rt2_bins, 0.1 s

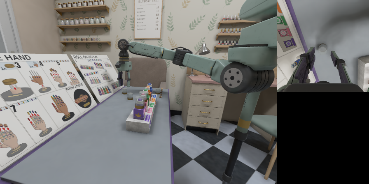R 767 -266 80, 0 1 -100, -98 22 0, 48. Base. Camera 497 505 263, 21 -94 -28, -97 -22 1

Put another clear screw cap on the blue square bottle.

0 128 128 128 128 128 128 152 128 128 128
